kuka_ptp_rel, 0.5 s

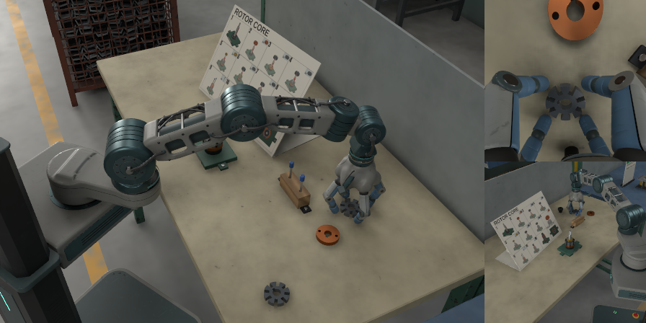R joints 73 -24 62 46 0 71 -97, 457 -561 18, 0 0 -100, 68 74 0, 69, tips 0 -44 158, 44 0 158, 0 44 158, -44 0 158. Torso joints 594. Base. Camera -470 -881 1024, 60 43 -67, 58 -81 0

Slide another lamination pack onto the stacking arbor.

PTP_REL {A1 0.06, A2 -0.23, A3 -1.38, A4 0.57, A5 -0.04, A6 0.76, A7 0.21}
GRIP(36.3)
SET_thumb({thumb_x 0.0, thumb_y 31.2, thumb_z -15.1})
SET_index({index_x -46.5, index_y 0.0, index_z -26.8})
SET_middle({middle_x 0.0, middle_y -46.3, middle_z -26.8})
SET_ring({ring_x 47.1, ring_y 0.0, ring_z -26.8})
